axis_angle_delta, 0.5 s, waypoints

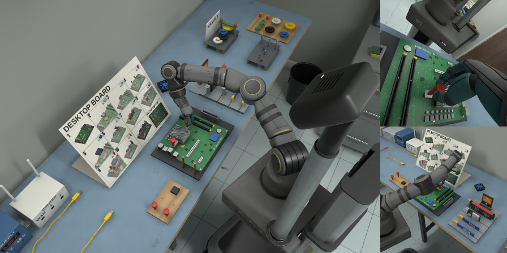R 473 86 82, 0 0 -100, -96 28 0, 14, tips 13 25 104, 20 51 106, 5 53 105. Base. Camera -167 651 1157, 45 -41 -79, -67 -74 0

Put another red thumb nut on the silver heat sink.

position: 0.1 0.0 -0.6; rotation: -0.05 0.12 -0.99 0.5; gripper: 0.0; thumb: 0.1 1.3 -0.4; index: -0.2 -0.8 -0.2; middle: 0.0 -0.7 -0.2
base: 0.0 0.0 0.0
